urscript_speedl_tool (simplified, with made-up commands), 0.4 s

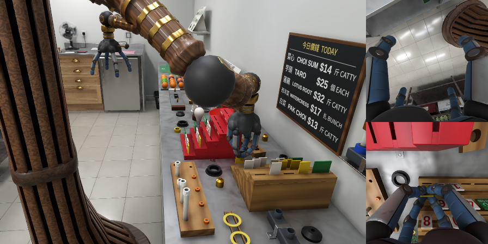R 241 512 892, 0 100 1, 78 0 -63, 5, tips 0 -13 178, 12 -1 178, -1 12 178, -12 1 178. L -413 324 1501, 0 100 0, 50 0 -87, 195, tips 0 110 179, 110 0 179, 0 -110 179, -110 0 179. Base. Camera 602, 1 39 92, 100 -2 0

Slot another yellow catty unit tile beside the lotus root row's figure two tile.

right: speedl(in_tool([0.012, -0.071, -0.222, 0.00, -0.01, -0.71]), a=5)
right: rq_move(255)
right: set_thumb([0.000, 0.000, 0.000])
right: set_index([0.000, 0.000, 0.000])
right: set_middle([0.003, 0.001, 0.001])
right: set_ring([0.000, 0.000, 0.000])
left: speedl(in_tool([0.000, 0.001, -0.001, 0.00, 0.00, 0.00]), a=5)
left: rq_move(0)
left: set_thumb([0.000, 0.000, 0.000])
left: set_index([0.000, 0.000, 0.000])
left: set_middle([0.000, 0.000, 0.000])
left: set_ring([0.000, 0.000, 0.000])
set_base([0.000, 0.000, 0.000])
